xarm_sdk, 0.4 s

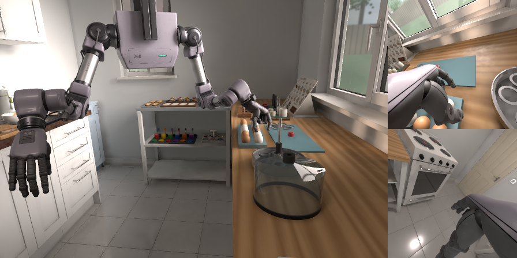R 592 -425 986, 0 0 -100, 100 0 0, 96, tips 15 -12 123, 26 105 124, 5 106 125, -16 106 122, -40 102 103. L 378 440 954, 22 -2 -98, 8 -100 4, 32, tips 15 -14 124, 23 -79 125, 5 -43 74, -11 -40 66, -27 -38 60. Base. Camera 1282 -264 1276, -90 35 -27, 37 93 -4
right.set_servo_cartesian([592.0, -424.9, 986.0, -180.0, 0.0, 90.0])
right.set_gripper_position(850)
right.move_thumb(15.0, -12.0, 123.1)
right.move_index(25.9, 105.4, 124.4)
right.move_middle(5.0, 106.3, 125.3)
right.move_ring(-16.1, 106.2, 121.7)
right.move_little(-39.7, 102.0, 103.2)
left.set_servo_cartesian([377.8, 440.1, 954.4, 177.6, -12.3, 5.3])
left.set_gripper_position(287)
left.move_thumb(14.6, -13.9, 124.0)
left.move_index(23.4, -79.3, 125.3)
left.move_middle(5.0, -43.3, 73.8)
left.move_ring(-11.3, -40.3, 65.9)
left.move_little(-27.1, -37.8, 59.8)
base.move(0.0, 0.0, 0.0)

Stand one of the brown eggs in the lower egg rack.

right.set_servo_cartesian([592.2, -424.3, 985.9, -180.0, 0.0, 90.0])
left.set_servo_cartesian([290.9, 490.8, 950.3, 180.0, -0.7, 1.3])
left.set_gripper_position(284)
left.move_thumb(14.7, -14.0, 124.0)
left.move_index(23.3, -79.5, 125.3)
left.move_middle(5.0, -43.8, 73.2)
left.move_ring(-11.5, -40.5, 65.6)
left.move_little(-27.3, -37.6, 59.0)
base.move(0.1, 0.0, 0.0)
